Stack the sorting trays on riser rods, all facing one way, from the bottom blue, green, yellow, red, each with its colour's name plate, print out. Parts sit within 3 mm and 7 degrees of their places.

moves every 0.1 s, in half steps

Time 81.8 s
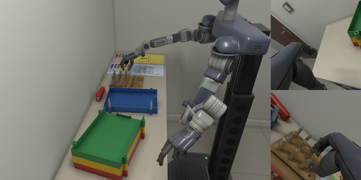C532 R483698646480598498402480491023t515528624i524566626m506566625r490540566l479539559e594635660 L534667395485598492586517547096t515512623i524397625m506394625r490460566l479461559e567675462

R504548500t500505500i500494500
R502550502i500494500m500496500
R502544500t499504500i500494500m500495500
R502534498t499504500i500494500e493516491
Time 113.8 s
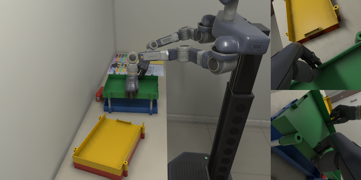C532 R508689596456590498491493401000t515541624i524552626m506553625r490542556l478541551e596631661 L492690538501595530505470595000t514460624i524448625m504447624r490457556l478459551e572628554

R502510498 L502508498
R504508498 L502506498
R504504498
R504502498500500500500
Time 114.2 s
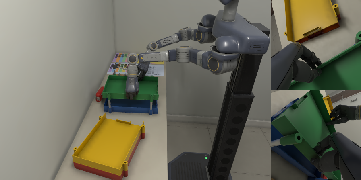C532 R508691596456590498491493401000t515541624i524552625m506553625r490542556l478541551e596633661 L492692538501595530505470595000t514460624i524448625m504447624r490457556l478459551e572629554

L502500498t503464481i493523488m501516491
hold
Rt505528486i496484493m498485492r500501500 L502502498500500500500t502472486i495517491m501512493
R502498498t501510497i499494498m499495498 L502500498t500490496i498506497m499504498
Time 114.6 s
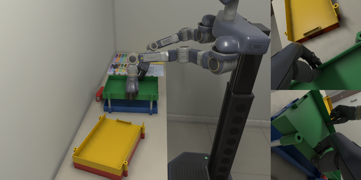C532 R508691596456590498491493401000t515541624i522552626m507553625r490542556l478541551e596633661 L492692538501596529505471596000t514461624i524448625m506447624r490457556l478459551e572630554

Rt500499500i501501500m499501500r500499500 L502498498t500501500i500499500m498499500
Rt500498500i503502500m499502500r500499500 Lt500502500i500498500m497497500
R502496500t500497500i501503500m500503500 Lt500503500i500497500m499496500
Rt500497500i500504500m500504500 Lt500503500i500496500m499495501
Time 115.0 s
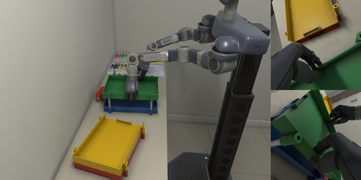C532 R508691596456590498491493401002t515538624i524555626m507555625r490541556l478541551e596633661 L492692538501596529505471595004t514464624i524446625m504445624r490457556l478459551e572630554

R502496498t500488500i500514500m500512500r500499504l500500503 L502496498t500511500i500486500m500488501r500502503l500501501
Rt500490500i500512500l500499503 Lt501509500i500488500m501491501r500503504l501502505
Rr500499507l501498506 Lm502493500r500502507l500501504
Lm502498500l500501503
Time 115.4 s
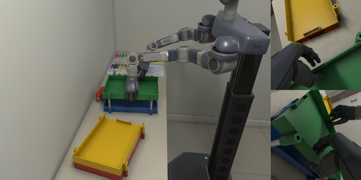C532 R508690596456590498491493401024t514527624i524567626m507567625r490540561l478540555e596632661 L492692538501595530505470595024t515473624i524433625m505434625r490460561l478460555e572629554

Rr500500504l500500503 Lr500500504l500500502
Rr500500502l500500502
R502490498r500500502l500500502e496486500 L502490498r500500502l501500502e498486500
R502474498e496472500 L502474498e498470500
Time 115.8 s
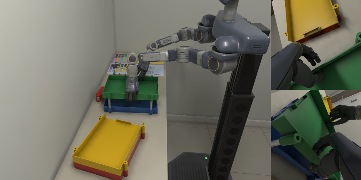C532 R508690596456590498491493401026t515527624i524568626m507567625r490540565l478539559e596631661 L492691538501595530505470595026t515474624i524433625m506433625r490460565l478460557e572628554

R502458498e498462500 L504458498l500500502e498460500
R504448496e500458500 L504450496l500500502e498458500
R504450498e498458500 L502452496e496458498
R502458498e498462500 L502458498e496460498
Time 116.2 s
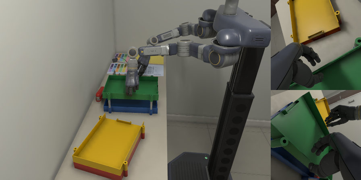C532 R508679596456590498491493401026t515527624i524568626m507567625r490540566l478539559e596622662 L492681538501595530505470595026t515474624i524433625m506433625r490460566l478461559e572619554

R500464498e498466498 L502464498e498464498
R500462498e498464498 L502464498e498464498
R502464498e498464498 L502464498e498462498
R504474498e500470498 L502474498e498468496
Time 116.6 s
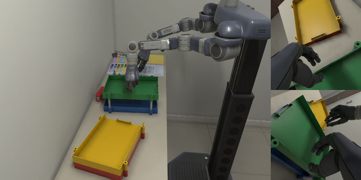C532 R508671596456590498491493401026t515527624i524568626m507567625r490540566l478539559e595614661 L492673538501595530505470595026t515474624i524433625m506433625r490460566l478461560e572611554

hold
hold
hold
L502496498
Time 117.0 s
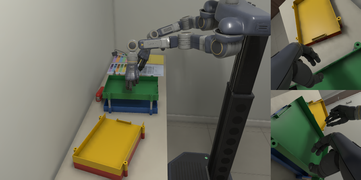C532 R508670596456590498491493401026t515527624i524568626m507567625r490540566l478539559e596612661 L492672538501595530505470595026t515474624i524433625m506433625r490460566l478461560e572609554

hold
R502498500500502500500i500498499m500499500 L503496490500502500500t500501500i500499500m500498500
R501502508500510498500t501507499i499494499m500496499r500500499l501500499 L505496469498506500500
R498506518499518494500t500501500i500499500m500499500r500501500l501500500 L506496443496510500500
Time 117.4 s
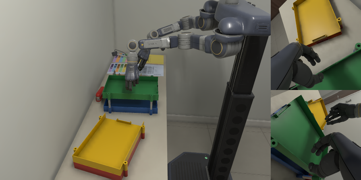C532 R508671597456590499487493401023t515528624i524565625m507566625r490540566l479539559e596612661 L492671535502596529507471595027t515474624i524432625m506432625r490460566l478461560e572609554

R495510529499526492500t501508498i499496499m499496498r500500499l500500499 L507496417492516503500e502512498
R492514537497534492500t500499500i500501500m499500500r500500501l500500501 L507496399490520503500e500514496
R492514539497536490500t501506499i500496499m500497499r500500499l500500499 L511496394490520501500e497516494
R494514539497536490500t501511497i499494498m500495498r500500497l500500497 L513496394490520501500e491516491
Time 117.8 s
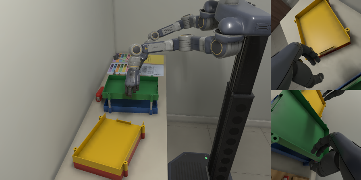C532 R506674605464593507465493407016t515532623i523563625m506564624r490540566l479539559e598609663 L493671515504597523520477595028t515475624i524432625m506431625r490460566l478461560e573612553

R492514539497536492500t501512496i499493498m500494498l501500497 L515496394490520503500e491516491
R492514539497534492500t499493502i500504501m500503502r500500502l500500502 L517496394490520503500e489518489
R492514539495534490500r500500502l500499502e492478503 L519494395490520503500e485514488
R492514539495536490500i501506502r500500502l500500502 L521494397490520503500e480514486
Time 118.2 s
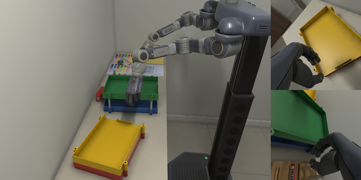C532 R505678614473595512441493420014t515533623i523563625m506563625r490540565l479539559e597604663 L496670492505599515535484592028t515475624i524432625m506431625r490460566l478461560e570615551

R492514539495536492500r500500501l500500501 L523496397490522505500e478514484
R494514539493534495500 L525496397490522505500
R492514539493534495500 L529496396490520505500
R492516539493536493500 L531496398490520505500
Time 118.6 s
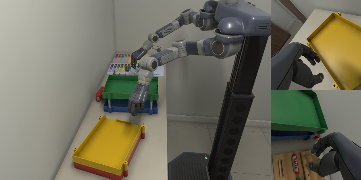C532 R503681624481597514421494439020t515529624i524565625m506565625r490540566l478539560e596601664 L501669470503600508550492586028t515475624i524432625m506431625r490460566l478461560e565619547

R492514539491536493500e494500499 L533496398490522505500
R494514541491536495500e496504498 L535498400492522505500
R494514541492536497500e498510498 L539498399492520505500
R494514541492536497500 L542496401493520507500
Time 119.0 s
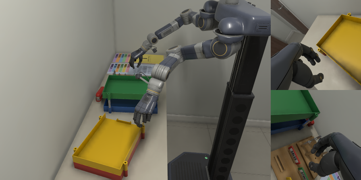C532 R501685633489599511408494462020t515529624i524565625m506565625r490540566l478539560e596602664 L509669447500600501563499578028t515475624i524432625m506431625r490460566l478461560e555625536

R492514541492536497500 L542496401493522507500
R492514541490534497500 L544496403493522507500
R494516541490534499500 L546496403493520507500e464536407
R495514543492536499500 L548496404493520509500e467528399
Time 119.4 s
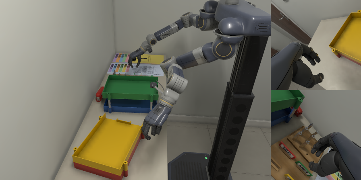C532 R500688641493600506401494485020t515529624i524565625m506565625r490540566l478539560e598607663 L517668429496600497573505569028t515475624i524432625m506431625r490460566l478461560e547635517

R494516541492536499500 L550498406493522509500e474526390
R496516535492530501500 L552498406493522509500e481522383
R498522522494520501500 L554498408495520509500e487514381
R499522512498510500500 L551496414495518507500e494506388
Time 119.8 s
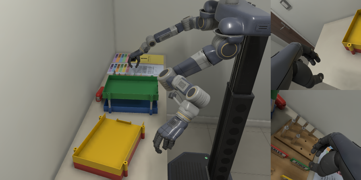C532 R498693650495600501401495511020t515529624i524565625m506565625r490540566l478539560e598613661 L528667406488599493583514554028t515475624i524432625m506431625r490460566l478461560e542639492

R500512504500504500500 L541498433495512507500
L528498457496508504500
L514498480
hold
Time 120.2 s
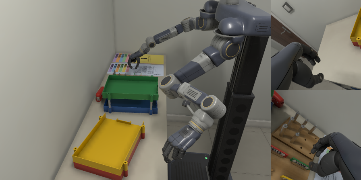C532 R498695650495600501401495513020t515529624i524565625m506565625r490540566l478539560e598615661 L534667395485599492586517547028t515475624i524432625m506431625r490460566l478461560e543639478

hold
hold
R502522498 L504500500
R502544498t500505500i500496500m500495500
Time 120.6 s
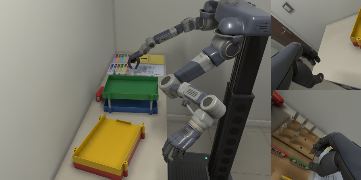C532 R498697651495600501401495513020t515529624i524565625m506565625r490540566l478539560e598616661 L534667396485598491586517548028t515475624i524432625m506431625r490460566l478461560e543639478

R502558498i500495500
R502562500t500505500i500495500m500494500e482530484
R502558500t500505500i500494500m500494500
R502544500t500504500i500495500m500494500
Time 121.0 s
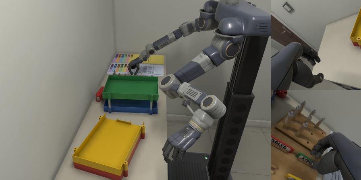C532 R498710650495600501401495513008t515535624i524559626m506558626r490540566l478539560e595622657 L534667396485598491586517548028t515475624i524432625m506431625r490460566l478461560e543639478

R504524500t500504500i500494500m500494500
Rt500505500i500494500m500495500
Rt500502499i500499499m500499499
Rt501506498i499498499m500497498r500500499l501500499
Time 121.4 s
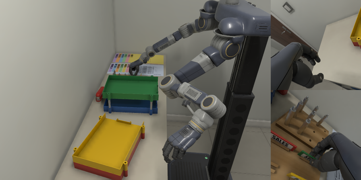C532 R498713650495600501401495513001t515537625i524553626m506553626r490540566l478539560e594624656 L534667396485598491586517548028t515475624i524432625m506431625r490460566l478461560e543639478

Rt501511496i499497498m500496497r500500497l501500497
Rt501511496i499495498m500495497
R502496498t501511496i499494498m499493497r500500497l501500497
R502482498r500500497l501500497
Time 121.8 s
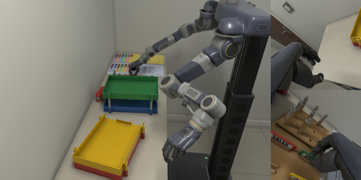C532 R498713650495600501401495513000t515539624i524554625m507553625r490540563l479539557e594624656 L534667396485598491586517548028t515475624i524432625m506431625r490460566l478461560e543639478

R502464500r500500497
R502442498m500494497r500500497l500500498
R503424490r500500497l500500498e512460519
R508422461502498500500
